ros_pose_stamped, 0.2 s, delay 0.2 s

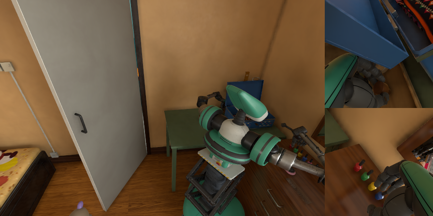R 489 -267 165, 6 -1 -100, 99 -13 6, 35, tips 15 21 124, 21 71 125, 4 72 125, -13 72 121, -28 74 110. L 676 465 42, 6 -2 -100, -91 42 -7, 19, tips 15 -29 124, 21 -63 126, 4 -64 125, -12 -59 122, -28 -60 109. Base. Camera -808 -403 1080, 49 68 -54, 80 -60 -3
right_pose: {position: {x: 0.4890, y: -0.2671, z: 0.1650}, orientation: {x: 0.751, y: 0.660, z: 0.021, w: 0.025}}
right_gripper: {position: 0.0353}
right_thumb: {thumb_x: 0.0151, thumb_y: 0.0214, thumb_z: 0.1241}
right_index: {index_x: 0.0212, index_y: 0.0714, index_z: 0.1252}
right_middle: {middle_x: 0.0041, middle_y: 0.0720, middle_z: 0.1251}
right_ring: {ring_x: -0.0127, ring_y: 0.0721, ring_z: 0.1213}
right_little: {little_x: -0.0277, little_y: 0.0741, little_z: 0.1095}
left_pose: {position: {x: 0.6756, y: 0.4648, z: 0.0416}, orientation: {x: -0.539, y: 0.842, z: -0.027, w: 0.020}}
left_gripper: {position: 0.0195}
left_thumb: {thumb_x: 0.0152, thumb_y: -0.0293, thumb_z: 0.1245}
left_index: {index_x: 0.0211, index_y: -0.0631, index_z: 0.1259}
left_middle: {middle_x: 0.0040, middle_y: -0.0644, middle_z: 0.1255}
left_ring: {ring_x: -0.0124, ring_y: -0.0592, ring_z: 0.1216}
left_little: {little_x: -0.0277, little_y: -0.0604, little_z: 0.1089}
base: {forward: 0.0000, left: 0.0000, turn_left: 0.000}

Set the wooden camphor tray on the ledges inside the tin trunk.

right_gripper: {position: 0.0357}
right_thumb: {thumb_x: 0.0151, thumb_y: 0.0210, thumb_z: 0.1245}
right_middle: {middle_x: 0.0041, middle_y: 0.0713, middle_z: 0.1250}
right_ring: {ring_x: -0.0130, ring_y: 0.0722, ring_z: 0.1213}
left_pose: {position: {x: 0.6758, y: 0.4651, z: 0.0466}, orientation: {x: -0.539, y: 0.841, z: -0.027, w: 0.020}}
left_gripper: {position: 0.0032}
left_thumb: {thumb_x: 0.0162, thumb_y: -0.0427, thumb_z: 0.1202}
left_index: {index_x: 0.0210, index_y: -0.0548, index_z: 0.1228}
left_middle: {middle_x: 0.0040, middle_y: -0.0610, middle_z: 0.1241}
left_ring: {ring_x: -0.0124, ring_y: -0.0580, ring_z: 0.1216}
left_little: {little_x: -0.0277, little_y: -0.0609, little_z: 0.1089}
